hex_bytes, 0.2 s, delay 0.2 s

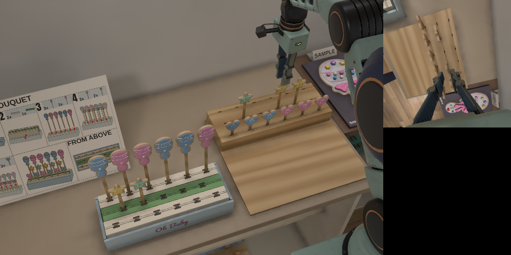R 243 891 960, 1 100 -1, -32 1 95, 22. Base. Camera 1095, -3 76 65, 100 3 0

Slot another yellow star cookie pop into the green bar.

7FC800808800800800D80800800800
